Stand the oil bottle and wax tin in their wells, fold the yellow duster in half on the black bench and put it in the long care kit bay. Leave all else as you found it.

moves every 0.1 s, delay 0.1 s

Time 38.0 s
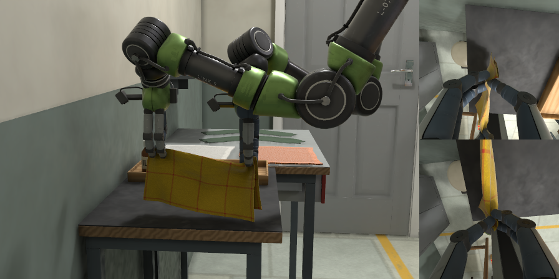C511 R517561492500600500510500599000t500502644i512512648m488518645e589533552 L470557499500600500511500599000t500506642i512493645m488492646e550526465

hold
hold
hold
hold
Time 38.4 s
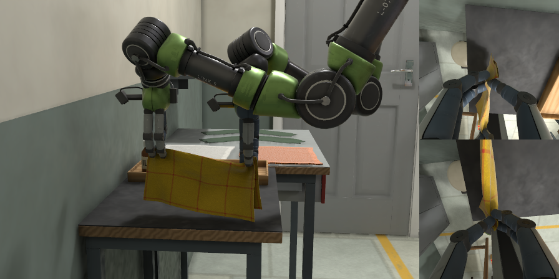C511 R517561492500600500510500599000t500502644i512512648m488518645e589533552 L470558499500600500511500599000t500506642i512493645m488492646e550526465

hold
R502502505 L502503505
R503506511 L502507511
R504512521 L504515522
R504518530 L505521531
R505522538501501500500 L506527539
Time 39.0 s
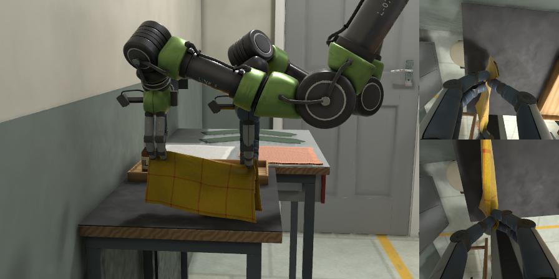C511 R518563495500600500510500599000t500502644i512512648m488518645e591534554 L470560502500600500511500599000t500506642i512493645m488492646e550526466

R505525541 L506530542
R506525541 L506531542
R506526541 L506531541
R506526539500500501500 L506530539
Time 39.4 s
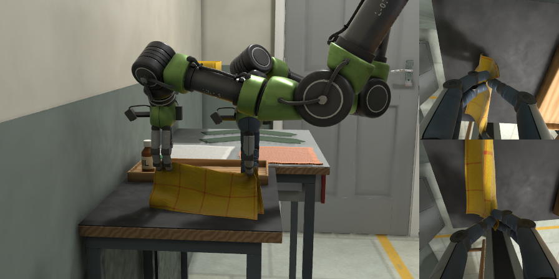C511 R519571508500600500511500599000t500502644i512512648m488518645e598536560 L472570516500600500511500599000t500506642i512493645m488492646e551526471

R505527537 L506528538
R505526535 L505527535
R504525532 L505525532500500501500
R504521526 L504521526
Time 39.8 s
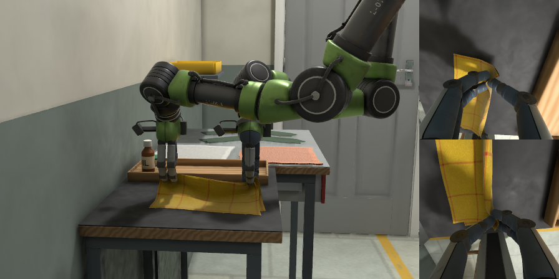C511 R521580522500600500511500599000t500502644i512512648m488518645e605537564 L474580529500600500512500599000t500506642i512493645m488492646e550525476

R503515518 L504515519
R503509510 L502508510500500500500
L502503504
hold
